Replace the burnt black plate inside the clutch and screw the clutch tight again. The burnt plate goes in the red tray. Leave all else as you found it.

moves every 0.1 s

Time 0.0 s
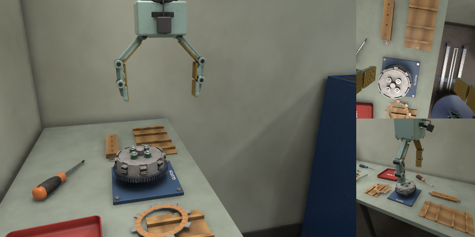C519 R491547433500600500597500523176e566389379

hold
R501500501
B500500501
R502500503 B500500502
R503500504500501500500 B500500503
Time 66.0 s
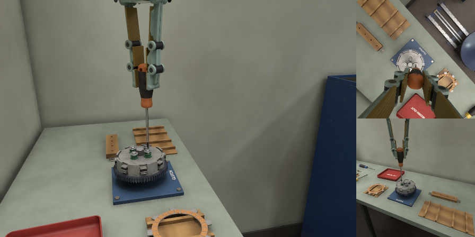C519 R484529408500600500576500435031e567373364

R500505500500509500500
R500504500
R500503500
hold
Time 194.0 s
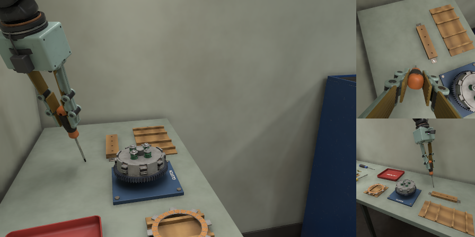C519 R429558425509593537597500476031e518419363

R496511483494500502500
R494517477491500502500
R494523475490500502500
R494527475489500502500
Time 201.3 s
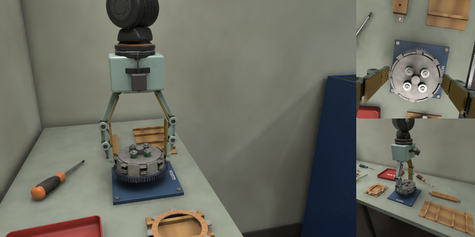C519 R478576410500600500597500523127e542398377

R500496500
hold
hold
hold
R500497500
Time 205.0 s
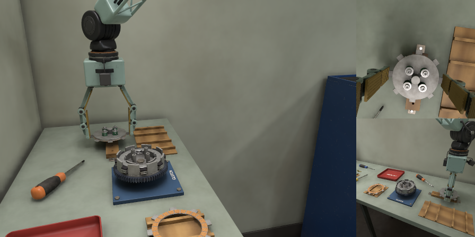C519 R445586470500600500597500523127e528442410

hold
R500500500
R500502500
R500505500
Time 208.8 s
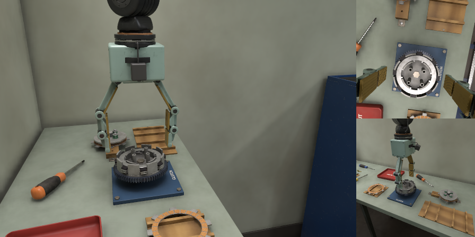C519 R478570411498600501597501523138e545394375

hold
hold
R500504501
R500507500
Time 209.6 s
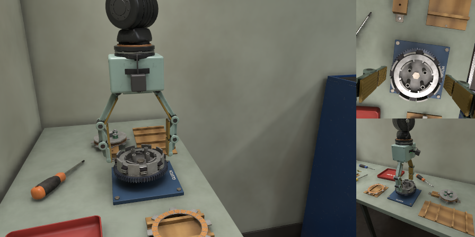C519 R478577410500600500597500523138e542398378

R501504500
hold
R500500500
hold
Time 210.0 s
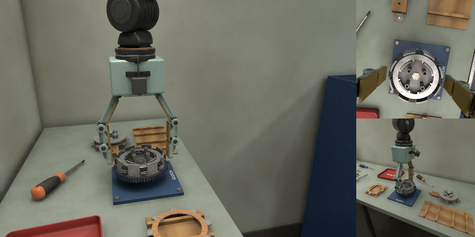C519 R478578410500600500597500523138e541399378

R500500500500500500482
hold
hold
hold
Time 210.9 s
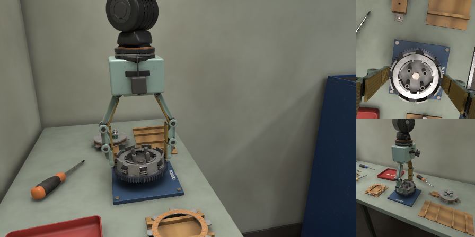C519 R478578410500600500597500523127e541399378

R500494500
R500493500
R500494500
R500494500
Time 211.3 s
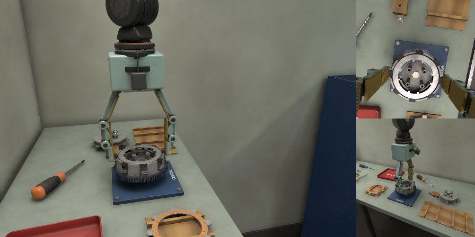C519 R478575410500600500597500523127e542397377

R500489500
R500484501
R500484506
R501489512
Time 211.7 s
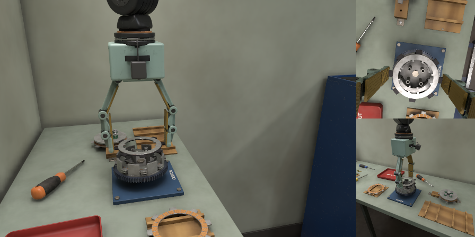C519 R478569412500600500597500523127e545394376

R502494521
R502497528
R503500535
R504501541
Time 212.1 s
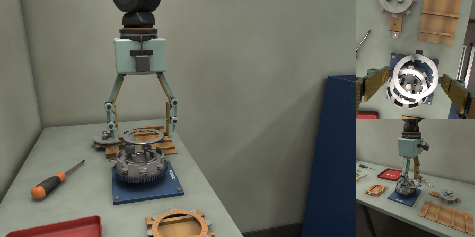C519 R479568425500600499597500523127e547396383

R505502544
R504504544
R504509544
R504517543
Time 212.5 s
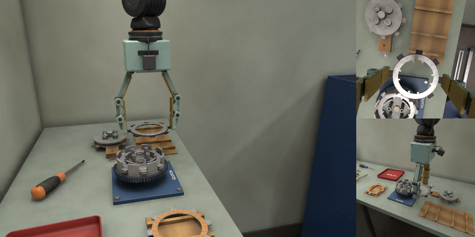C519 R481571444500600498597500523127e548402394

R504526542
R504531541
R503531535
R502526527
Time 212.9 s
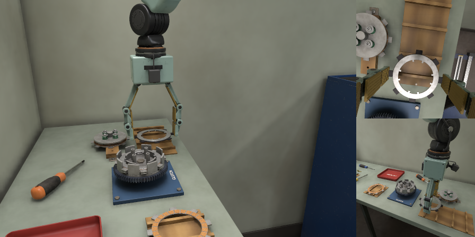C519 R483583460501600498597500523127e546414407

R501518518
R501511510
R501504504
hold
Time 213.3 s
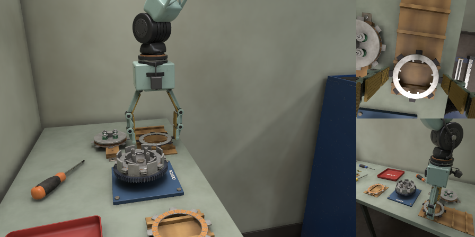C519 R484588465500600500597500523127e546418411

hold
hold
R499502499
R499504499
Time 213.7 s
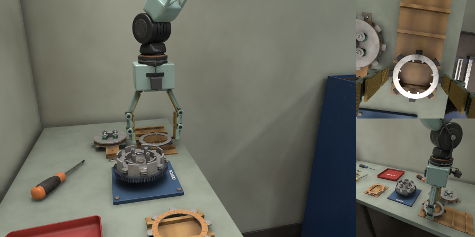C519 R483588464500600500597500523127e545418411

R500507499
R500508499
R500507499
R500504499
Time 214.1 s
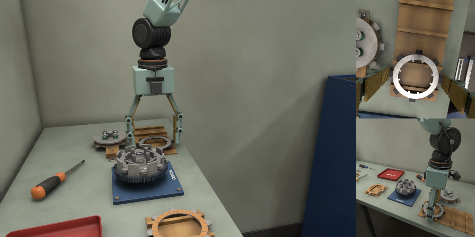C519 R483591464500600500597500523127e544420411

hold
hold
R500500500
R500501500500500500511
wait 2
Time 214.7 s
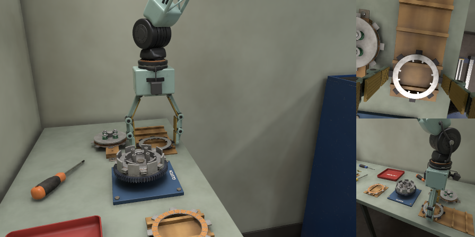C519 R483591464500600500597500523133e544420411

hold
hold
hold
R500494500
R500489500
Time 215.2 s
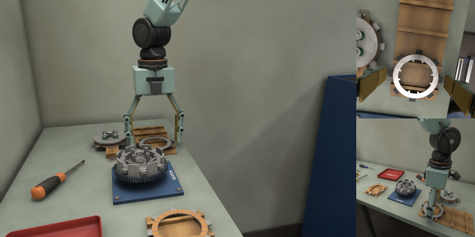C519 R483590464500600500597500523138e545420411

R500486500
R499489500
R499493500
hold
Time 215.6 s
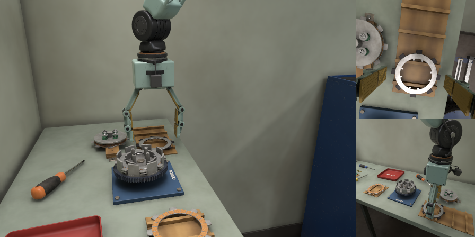C519 R483586464500600500597500523138e546417410

hold
R500500500500500500460
R500500500500500500460
R500500500500500500460
R500500500500500500460
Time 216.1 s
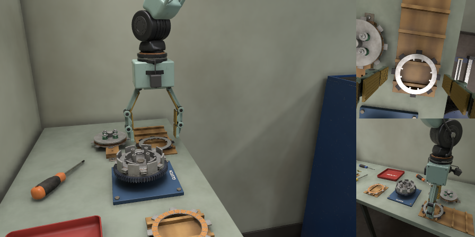C519 R483586464500600500597500523125e546417410

R500500500500500500460
R500500500500500500460
R500500500500500500460
R500500500500500500460
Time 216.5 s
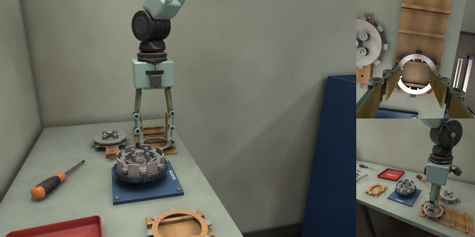C519 R483586464500600500597500523068e546417410

R500500500500500500469
hold
hold
hold
hold
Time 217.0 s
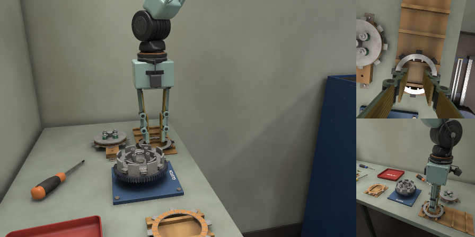C519 R483586464500600500597500523037e546417410

R500504500
R500508500
R500511500
R500509500
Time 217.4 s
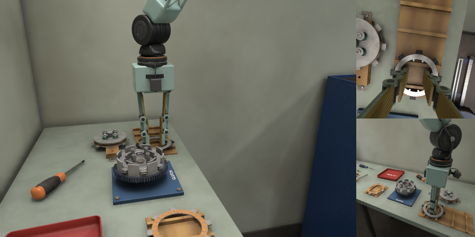C519 R483589464500600500597500523037e545419411

R500506500
hold
hold
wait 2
R500499500500500500514
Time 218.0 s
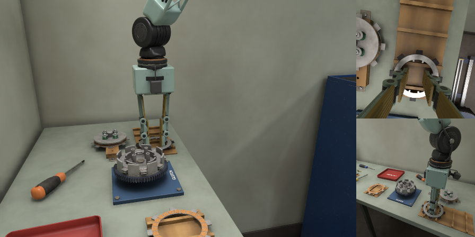C519 R483590464500600500597500523037e545420411

hold
R500499500
hold
R500499500
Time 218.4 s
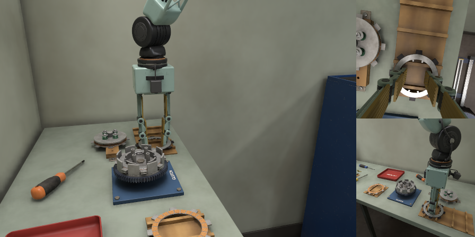C519 R483590464500600500597500523049e545419411

R500498500
R500496500
R500494500
R500494500
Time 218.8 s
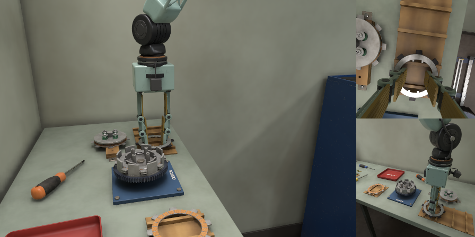C519 R483588464500600500597500523049e545419411

R500494500
hold
hold
hold
hold
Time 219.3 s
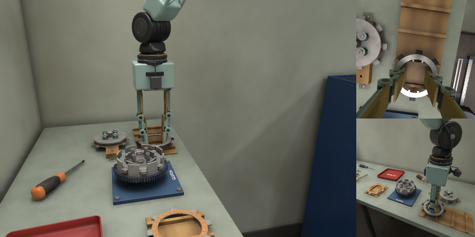C519 R483587464500600500597500523049e546418410

R500502500
R500505500
R500507500
R500507500
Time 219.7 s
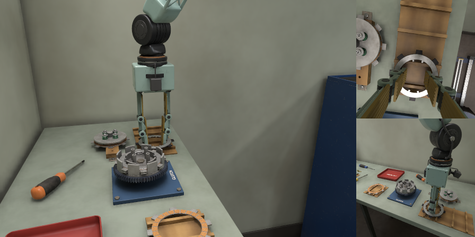C519 R483589464500600500597500523049e545419411

hold
hold
R500500500500500500490
R500500500500500500490
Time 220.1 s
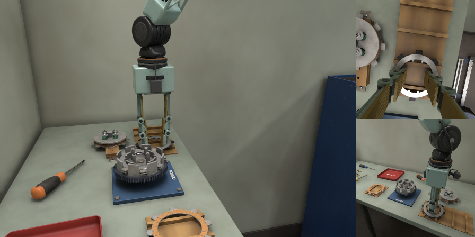C519 R483590464500600500597500523049e545419411

R500500500500500500490
R500500500500500500490
R500500500500500500497
hold
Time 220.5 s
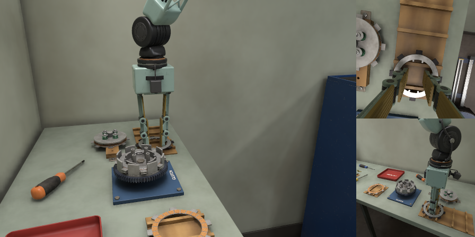C519 R483590464500600500597500523037e545420411

R500499500
R500496500
R501492500
R503492501
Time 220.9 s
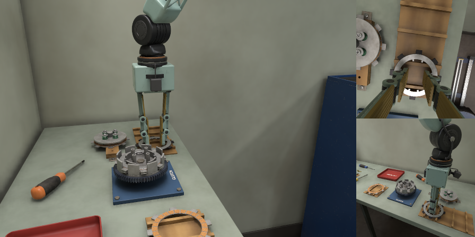C519 R483588464500600500597500523037e545418410

R507496502
R516499504
R523499506
R524499506
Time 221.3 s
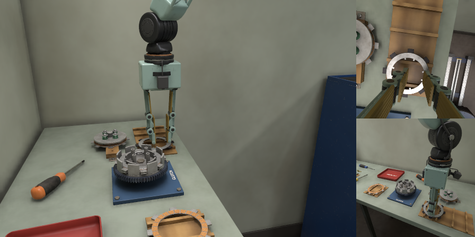C519 R490587465500600500597500523037e549415412

R520500505
R512504502
R505507501
R501509501
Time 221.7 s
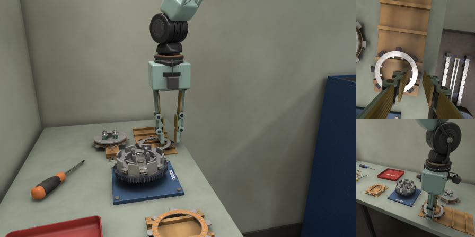C519 R495589467499600500597501523037e552414414

R500508501
R500505500
hold
hold
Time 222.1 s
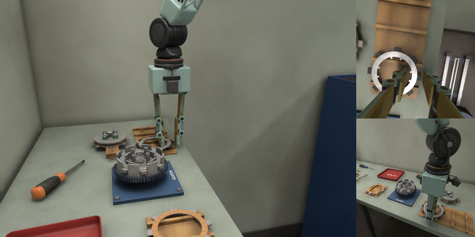C519 R495591467500600500597500523037e551416414

hold
R500500500500500500487
hold
hold
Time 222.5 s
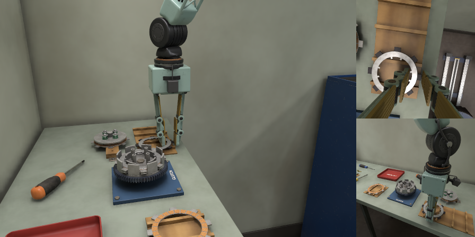C519 R495591467500600500597500523026e551416414

hold
R500501500500500500513
hold
hold
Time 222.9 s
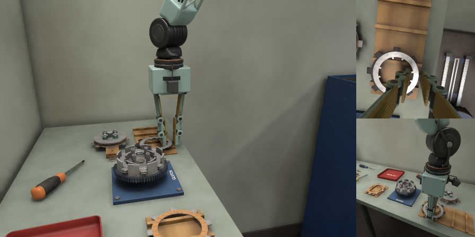C519 R495591467500600500597500523032e551416414

hold
hold
hold
R500495500
R499490500
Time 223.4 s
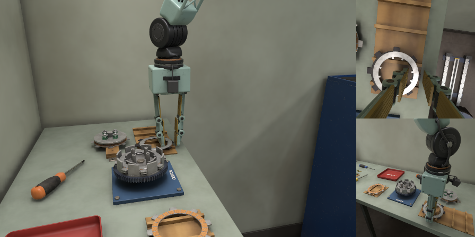C519 R495590467500600500597500523037e551416414

R496489499
R491492498
R483496496
R477498494
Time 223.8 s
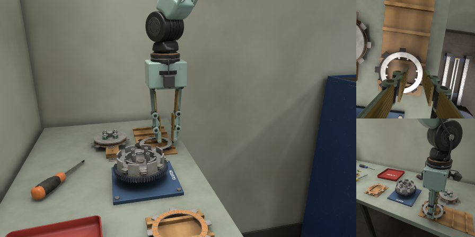C519 R492586466500600500597500523037e550415412

R477501494
R483501496
R491504498
R496507499
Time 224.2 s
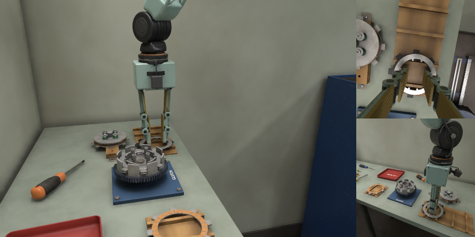C519 R484587464501600500597499523037e546418410

R499509500
R500507500
R500505500
hold
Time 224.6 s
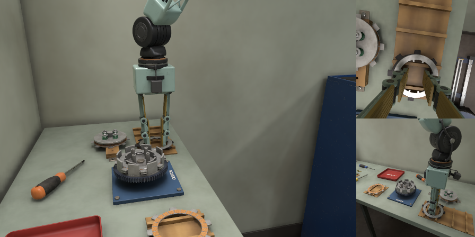C519 R484590464500600500597500523037e545420411

hold
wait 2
R500499500500500500514
hold
R500499500
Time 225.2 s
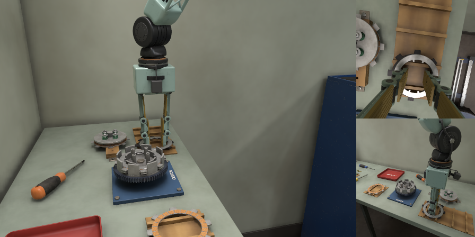C519 R484590464500600500597500523045e545419411

R500499500
hold
R500498500
R500497500
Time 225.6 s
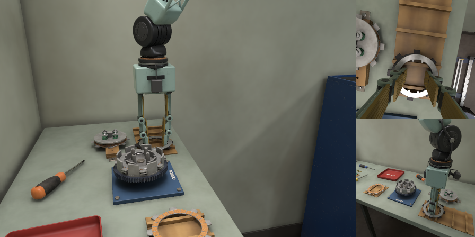C519 R484590464500600500597500523050e545419411

R500495500
R500493500
R500494500
R500496500
